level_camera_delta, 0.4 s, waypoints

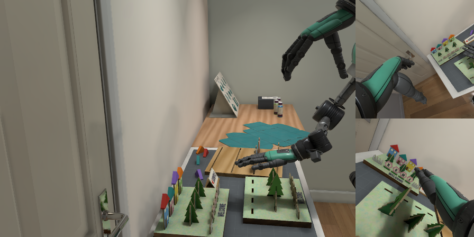R 269 516 1100, -37 92 7, -90 -38 19, 29, tips 56 104 74, 27 144 96, 4 153 102, -17 145 98, -40 123 85. L 297 115 779, 0 100 0, 98 0 -19, 96, tips 15 12 123, 21 -106 124, 4 -106 125, -13 -107 122, -28 -104 102. Base. Camera 621, -1 25 97, 100 4 0

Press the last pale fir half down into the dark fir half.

R490514445500500500500t500500500i500499501m500500500r500500500 L500501499 B500500500
